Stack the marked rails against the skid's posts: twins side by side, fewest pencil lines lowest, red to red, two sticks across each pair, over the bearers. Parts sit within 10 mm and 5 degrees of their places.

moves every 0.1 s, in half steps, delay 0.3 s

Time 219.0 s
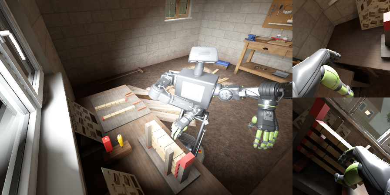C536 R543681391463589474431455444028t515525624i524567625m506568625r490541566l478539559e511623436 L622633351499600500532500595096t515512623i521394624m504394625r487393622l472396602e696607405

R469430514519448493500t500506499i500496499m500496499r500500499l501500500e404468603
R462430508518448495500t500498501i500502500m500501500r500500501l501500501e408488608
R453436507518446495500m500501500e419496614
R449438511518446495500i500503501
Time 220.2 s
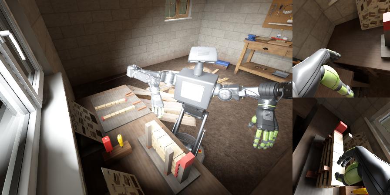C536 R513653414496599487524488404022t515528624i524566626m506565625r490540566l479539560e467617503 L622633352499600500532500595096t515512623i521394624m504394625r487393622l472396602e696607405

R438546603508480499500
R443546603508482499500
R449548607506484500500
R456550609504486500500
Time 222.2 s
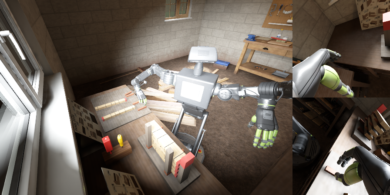C536 R484704507501600498553498415022t515528624i524566626m506565625r490540566l479539560e518648581 L622633352500600500532500595096t515512623i521394624m504394625r487393622l472396602e696607405

R499498496
R498500494
R498500494
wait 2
R505514502
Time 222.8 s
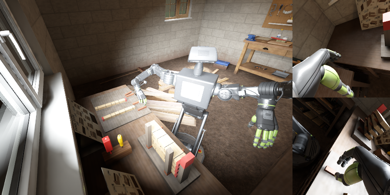C536 R484704507501600498553498415022t515528624i524566626m506565625r490540566l479539560e517648581 L622632352500600500532500595096t515512623i521394624m504394625r487393622l472396602e696607405

R508528505
R507534506
R503532503
R503528501
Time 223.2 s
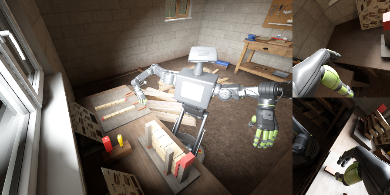C536 R485706507501600498553498415022t515528624i524566626m506565625r490540566l479539560e518648581 L622632352500600500532500595096t515512623i521394624m504394625r487393622l472396602e696607405

R500524500
R499518498
R499512498e499508498
R499506498e502508499
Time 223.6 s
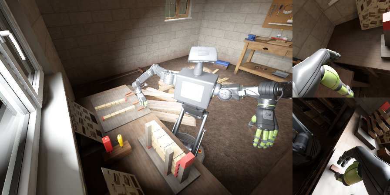C536 R486712508501600498553498415022t515528624i524566626m506565625r490540566l479539560e518648581 L622632352500600500532500595096t515512623i521394624m504394625r487393622l472396602e696607405

hold
hold
hold
Rt500505500i500494500m500496500
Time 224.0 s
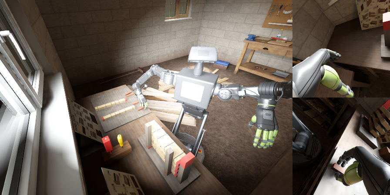C536 R486715508501600498553498415022t515528624i524566626m506565625r490540566l479539560e518650581 L622632352500600500532500595096t515512623i521394624m504394625r487393622l472396602e696607405

R499500498
Rt500505500i500494500m500495500
Rt500504500i500495500m500495500
Rt500501499i500498499m501500500
Rt500507498i499496498m500498499r500500499l500500499
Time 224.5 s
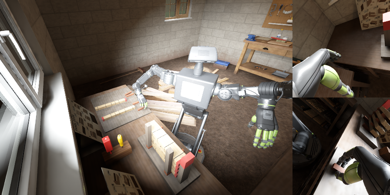C536 R486715508501600498553498415015t515532624i524561626m506562625r490540566l479539560e518650581 L622632352500600500532500595096t515512623i521394624m504394625r487393622l472396602e696607405

R500500500t501513495i499494497m500496497r500500497l500500497
R500494500t501516495i499492498m499494497
R499468498t502515495i499492498r500500497
R498438494r500500497l501500498
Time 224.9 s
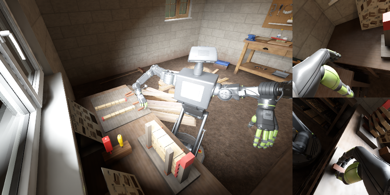C536 R486715508501600498553498415013t515533624i524560625m507561625r490540566l479539559e517650581 L622633352500600500532500595096t515512623i521394624m504394625r487393622l472396602e696607405

R494418479i498492497m500494497l501501498e491490499
R488410457r500500497l501501498e469492491
R480414431r499500497l500500498e434492474
R474420409
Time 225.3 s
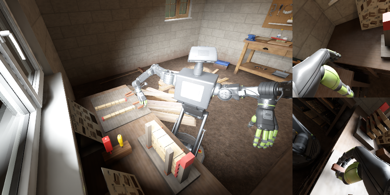C536 R486706507500600498553498415011t515534624i524560626m506561625r491540562l479539556e518648581 L622632352500600500532500595096t515512623i521394624m504394625r487393622l472396602e696607405

R472422399m499494498r500501497l500500498
R478422397
R491424397
R503428394r499501499l500501499
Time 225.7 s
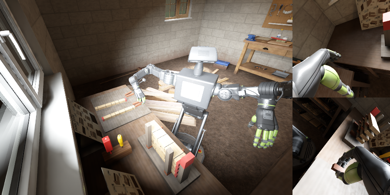C536 R481686489501600498553498415011t515534624i524559625m507560624r490540559l479540553e500644573 L622632352500600500532500595096t515512623i521394624m504394625r487393622l472396602e696607405

R521434393
R536438392501502502500
R550446395r500501499l500501499
R562452399
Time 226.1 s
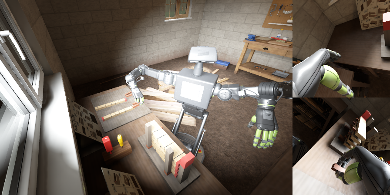C536 R482670466501600498553498415011t515534624i523560625m506560625r490542557l479541552e482638557 L622633352500600500532500595096t515512623i521394624m504394625r487393622l472396602e696607405

R573460404e457462405
R578466406
R578472406
R579478404
